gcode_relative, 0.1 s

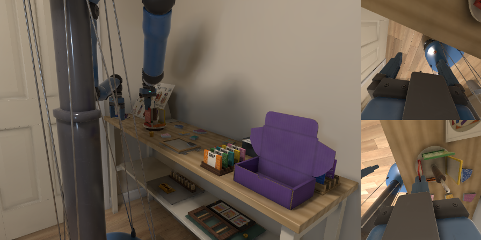R 465 220 980, 2 7 -100, 95 -30 0, 3. L 343 360 922, 0 0 -100, -10 -99 0, 94. Base. Camera -573 -799 1253, 78 58 -23, 60 -80 2

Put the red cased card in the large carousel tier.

T1 G91 G1 X-0.2 Y1.0 Z-4.0 A0.0 B0.0 C0.0 S0.4
